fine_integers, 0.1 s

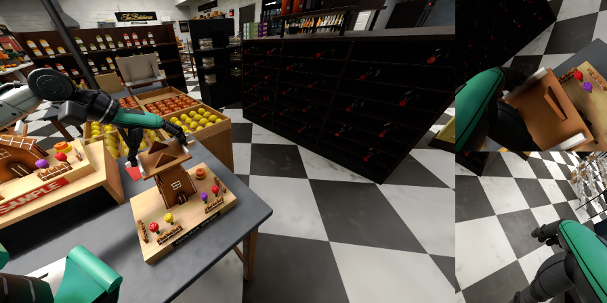R 278 -487 293, 1 0 -100, 78 -62 1, 96, tips 15 -12 123, 21 106 124, 4 106 125, -13 107 122, -28 104 102. L 363 348 208, 2 -2 -100, -86 51 -3, 96, tips 15 20 118, 21 -113 120, 4 -112 122, -13 -111 119, -28 -104 103. Base. Head 25 30. Camera 156 38 450, 70 37 -62, 42 -91 -7
27820,-48713,29343,28258,13624,62,9600,1495,-1203,12307,2110,10565,12424,395,10633,12532,-1254,10669,12162,-2815,10436,10223,36326,34763,20798,-15553,27269,-455,9600,1528,1994,11844,2107,-11263,11971,435,-11151,12225,-1255,-11148,11881,-2811,-10375,10258,0,0,0,4346,5172

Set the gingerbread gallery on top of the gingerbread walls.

27808,-48733,29338,28259,13624,64,9600,1492,-1200,12307,2113,10562,12425,393,10631,12533,-1256,10666,12164,-2816,10434,10224,36288,34742,20170,-15545,27266,-463,9600,1399,1540,11973,2090,-10776,12236,458,-10579,12375,-1231,-10837,11976,-2833,-10535,10224,7,-7,-3,4344,5172
